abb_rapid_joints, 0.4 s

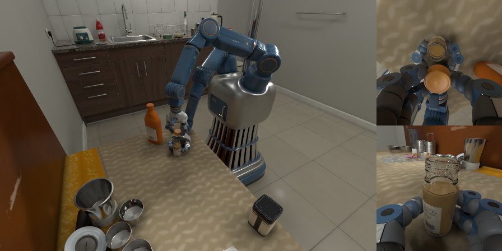R joints -29 112 -31 73 -14 -82 104, 535 142 38, 65 75 -10, 76 -65 0, 36, tips 0 -30 115, 15 29 116, -15 29 117. L joints -37 75 -53 91 50 41 115, 522 120 146, 2 2 -100, 80 -60 0, 29, tips 0 26 115, 15 -26 117, -15 -25 117. Torso joints 81. Camera 802 794 681, -37 -73 -57, -89 46 -1
T_ROB_R: MoveAbsJ [-28.7,111.8,-31.4,73.2,-13.8,-82.0,104.2], vmax, fine, tool0;
T_ROB_R: g_MoveTo 36.3;
T_ROB_R: Set_thumb [0.0,-30.1,115.4];
T_ROB_R: Set_index [14.9,28.6,116.4];
T_ROB_R: Set_middle [-15.3,29.0,116.7];
T_ROB_L: MoveAbsJ [-37.1,74.9,-53.1,91.1,49.7,41.0,114.9], vmax, fine, tool0;
T_ROB_L: g_MoveTo 28.9;
T_ROB_L: Set_thumb [0.0,26.2,115.1];
T_ROB_L: Set_index [15.2,-25.6,117.2];
T_ROB_L: Set_middle [-15.2,-25.1,117.3];
Set_torso [81.2];

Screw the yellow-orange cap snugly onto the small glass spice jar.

T_ROB_R: MoveAbsJ [-28.7,111.7,-31.4,73.2,-13.8,-82.0,104.2], vmax, fine, tool0;
T_ROB_R: g_MoveTo 21.8;
T_ROB_R: Set_thumb [0.0,-14.6,108.6];
T_ROB_R: Set_index [15.3,17.7,112.7];
T_ROB_R: Set_middle [-14.6,16.2,111.9];
T_ROB_L: MoveAbsJ [-33.3,77.2,-53.7,86.5,48.9,41.3,114.7], vmax, fine, tool0;
T_ROB_L: g_MoveTo 14.1;
T_ROB_L: Set_thumb [0.0,18.9,112.2];
T_ROB_L: Set_index [13.2,-18.5,114.8];
T_ROB_L: Set_middle [-13.4,-19.3,115.3];
